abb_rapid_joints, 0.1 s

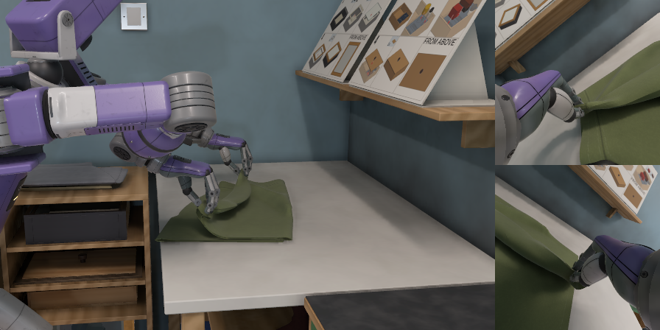R joints 129 -1 -112 124 -140 106 -49, 426 79 73, 33 -2 -94, 94 -5 33, 0, tips 16 36 125, 22 51 126, 5 51 127, -12 47 122. L joints -28 87 39 96 77 -8 10, 539 488 51, 41 -2 -91, -91 5 -41, 0, tips 14 -36 125, 21 -50 126, 2 -51 127, -12 -47 122. Torso joints 346. Base. Camera 411 -1225 463, 8 97 -22, 100 -8 1
T_ROB_R: MoveAbsJ [128.6,-0.8,-112.1,124.1,-140.1,105.6,-49.0], vmax, fine, tool0;
T_ROB_R: g_MoveTo 0.0;
T_ROB_R: Set_thumb [16.1,36.5,124.9];
T_ROB_R: Set_index [21.7,50.7,125.8];
T_ROB_R: Set_middle [4.7,51.2,126.8];
T_ROB_R: Set_ring [-12.4,47.5,122.2];
T_ROB_L: MoveAbsJ [-27.9,87.5,38.7,95.9,76.9,-8.0,9.9], vmax, fine, tool0;
T_ROB_L: g_MoveTo 0.0;
T_ROB_L: Set_thumb [14.4,-35.5,124.6];
T_ROB_L: Set_index [21.4,-50.3,125.6];
T_ROB_L: Set_middle [2.4,-50.5,127.2];
T_ROB_L: Set_ring [-12.4,-47.0,121.9];
Set_torso [346.0];
Set_base [0.0,0.0,0.0];

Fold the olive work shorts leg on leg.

T_ROB_R: MoveAbsJ [124.7,-2.0,-113.0,124.4,-142.9,109.0,-48.3], vmax, fine, tool0;
T_ROB_R: g_MoveTo 0.5;
T_ROB_R: Set_thumb [21.7,81.5,98.5];
T_ROB_R: Set_index [17.8,21.9,109.5];
T_ROB_R: Set_middle [5.1,35.2,117.3];
T_ROB_R: Set_ring [-12.4,47.9,122.0];
T_ROB_L: MoveAbsJ [-27.9,86.8,37.8,96.3,74.2,-6.6,12.1], vmax, fine, tool0;
T_ROB_L: Set_thumb [21.2,-80.3,98.3];
T_ROB_L: Set_index [17.7,-22.4,109.9];
T_ROB_L: Set_middle [6.0,-33.7,117.4];
T_ROB_L: Set_ring [-12.4,-46.9,121.9];
Set_base [0.0,0.1,0.0];
